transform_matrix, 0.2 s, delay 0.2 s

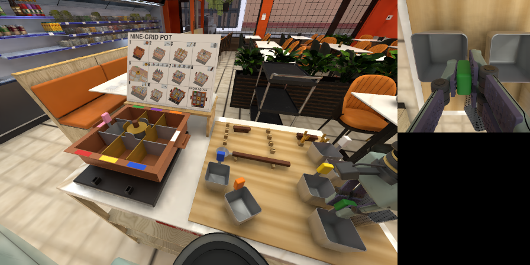R 472 -242 1005, 1 0 -100, 99 12 1, 13. Base. Camera 235 31 1343, 71 27 -65, 36 -93 0
matrix: -0.121 0.993 0.005 0.472 0.993 0.121 0.002 -0.242 0.001 0.005 -1.000 1.005; gripper: 0.013
base: 0.000 0.000 0.000

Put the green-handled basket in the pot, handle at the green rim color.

matrix: -0.121 0.993 0.004 0.472 0.993 0.121 0.001 -0.238 0.001 0.004 -1.000 1.034; gripper: 0.000
